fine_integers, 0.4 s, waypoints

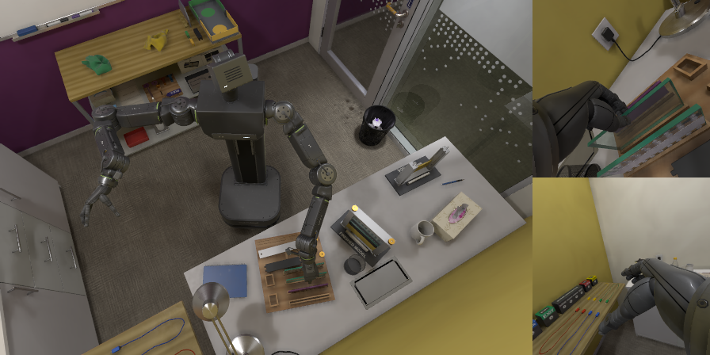R 562 -402 1296, 80 28 -53, 47 -84 26, 81, tips 13 -10 103, 18 89 104, 3 90 105, -11 90 102, -24 88 86. L 666 334 873, 4 4 -100, -98 -21 -5, 1, tips 13 -33 105, 19 -46 105, 6 -46 105, -8 -36 47, -17 -33 44. Base. Camera 867 191 2291, -43 -3 -90, -4 100 -2
56220,-40246,129604,-25919,-8815,-15201,8060,1255,-1037,10329,1775,8901,10426,331,8964,10527,-1055,8992,10217,-2363,8787,8575,66562,33356,87297,-24005,19320,-49,73,1300,-3305,10462,1876,-4629,10541,622,-4647,10514,-813,-3597,4681,-1723,-3309,4421,0,0,0

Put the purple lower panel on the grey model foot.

56205,-40324,129586,-25897,-8856,-15187,8060,1252,-1034,10329,1776,8898,10428,330,8961,10529,-1056,8989,10218,-2364,8785,8576,66489,33604,86270,-24076,19371,-279,0,1551,-5212,9658,1716,-3568,10087,504,-3851,10078,-832,-3480,4784,-1751,-3423,4370,-2,-25,-4
